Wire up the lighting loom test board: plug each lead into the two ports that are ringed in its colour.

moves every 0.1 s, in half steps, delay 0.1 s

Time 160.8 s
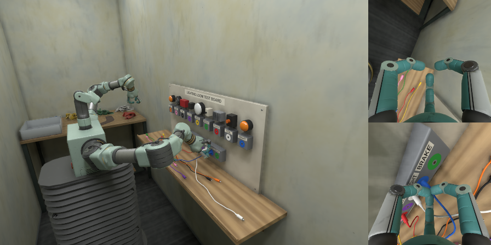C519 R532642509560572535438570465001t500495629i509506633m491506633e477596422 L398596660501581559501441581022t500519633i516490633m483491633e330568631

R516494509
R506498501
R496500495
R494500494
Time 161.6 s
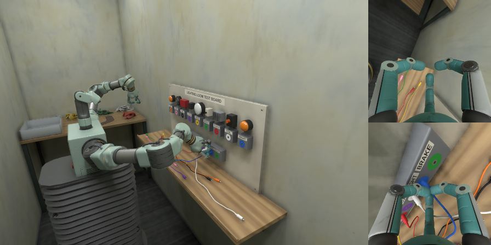C519 R532642509561571535438570465001t500494630i509504633m491504633e476597421 L398596660501581559501441581022t500519633i516490633m483491633e330568631

hold
Ri489495492m511495492
Rt500502499i491496494m509496494
hold
hold
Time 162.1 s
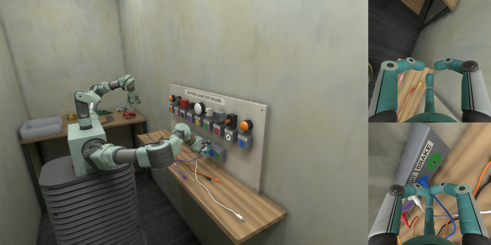C519 R531642509561571535438570465001t500493630i509504633m491504633e476597421 L398596660501581559501441581022t500519633i516490633m483491633e330568631

Rm510496493
Rt500500499i492497494m508497494
Rt500495501i499501497m501501497
Rt500489502i505505499m494505499
Rt500489503i507506500m492506500
Rt500490503i508506501m492507501
Rt500496501i505503501m495503501
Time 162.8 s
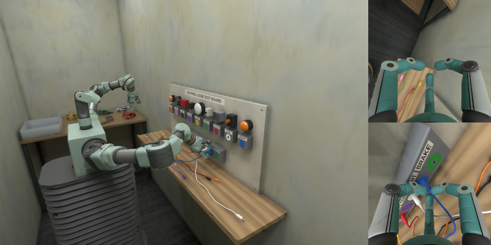C519 R531642509561571535438570465016t500483632i513508632m486508632e476597420 L398596660501581559501441581022t500519633i516490633m483491633e330568631

Rm498501500
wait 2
R496496498
R491492495e498494499
R484488491e496492495
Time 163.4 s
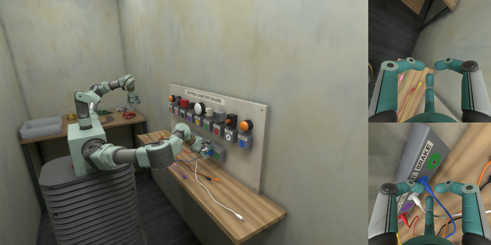C519 R531642509561571535438570465023t500481633i517510633m483510632e476596420 L398596660501581559501441581022t500519633i516490633m483491633e330568631

R475480487e491486488
R468472483
R459462487500504500500
R452462492499512502500
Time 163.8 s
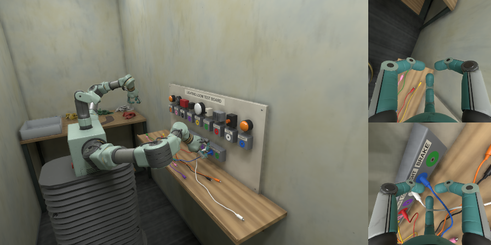C519 R527638507561571535438571465023t500481633i517510633m483510632e474594417 L398596660501581559501441581022t500519633i516490633m483491633e330568631

R448466508498520504500
R446474523498530504500
R445484538498536504500
R445490545498542504500
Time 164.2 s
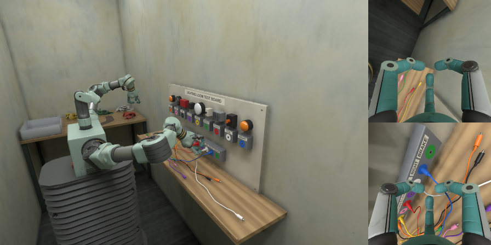C519 R518633508564572526433569473023t500481633i517510633m483510632e475586425 L398596660501581559501441581022t500519633i516490633m483491633e330567631

R445494550498544504500
R445494550500544504500
R445496550500544504500
R446496548500546504500
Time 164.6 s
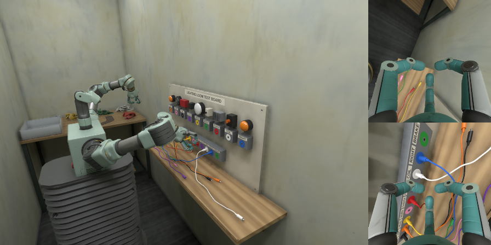C519 R509632517567574508427567491023t500481633i517510633m483510632e478577445 L398596661501581559501441581022t500519633i516490633m483491633e330567631

R445498550500546504500
R445498550500546504500
R444498549500544504500
R446498548501544503500
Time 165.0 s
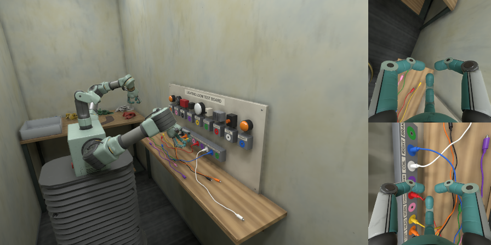C519 R499632525565576489425565513023t500481633i517510633m483510632e476572467 L398596661501581559501441581022t500519633i516490633m483491633e330567631

R446498548503544504500
R447498546503544504500
R449498547502544505500
R451502544503546504500
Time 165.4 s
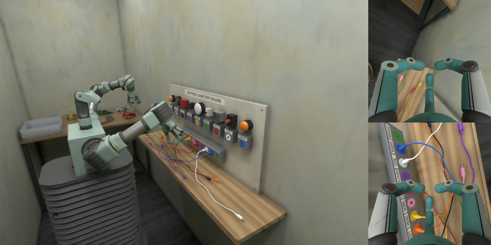C519 R489632534558577473430564533023t500481633i517510633m483510632e471571485 L398596661501581559501441581022t500519633i516490633m483491633e330567631

R455512541503546504500
R461524533503544504500
R469538527503544504500
R478548520504542502500
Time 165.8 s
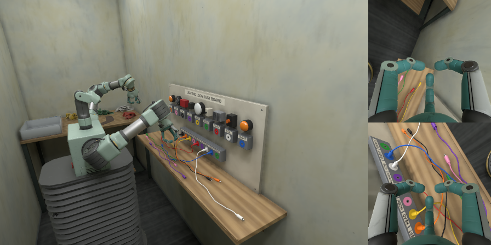C519 R481635541546579459441562552023t500481633i517510633m483510632e467574499 L398596661501581559501441581022t500519633i516490633m483491633e330567631

R482558515504540502500
R486562513504536502500
R487560511504530502500
R488554509504522502500
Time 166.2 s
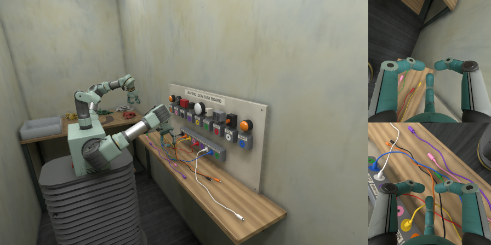C519 R478646544534580451455560566023t500481633i517510633m483510632e468584506 L398596661501581559501441581022t500519633i516490633m483491633e330567631

R490540506502514501500
R494526503
R495514502
R497506501503502499500
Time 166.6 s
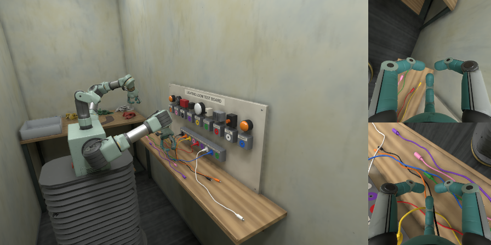C519 R476653546529581448460559570023t500481633i517510633m483510632e468589508 L398596661501581559501441581022t500519633i516490633m483491633e330567631

R498502499
R499500497
hold
hold
